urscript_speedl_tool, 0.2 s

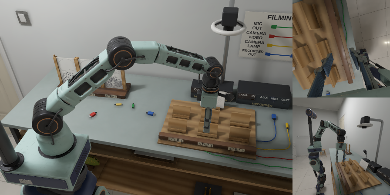R 218 870 930, 1 100 -1, -27 -1 -96, 55. Base. Camera 1021, -3 61 79, 100 5 0

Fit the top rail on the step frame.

speedl(in_tool([0.002, -0.011, 0.118, 0.00, 0.00, 0.00]), a=5)
rq_move(154)
set_base([0.000, 0.000, 0.00])
